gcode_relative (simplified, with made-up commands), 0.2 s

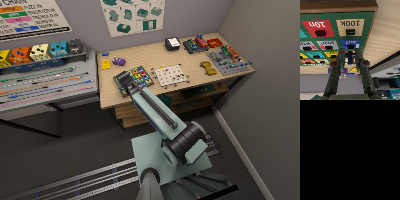R 599 216 65, 47 13 -87, -25 97 1, 20. Base. Camera 18 152 790, 47 -13 -87, -27 -96 0

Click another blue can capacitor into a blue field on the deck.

G91 G1 X-0.2 Y0.3 Z-0.7 A0.0 B-0.2 C-0.1 S0.4
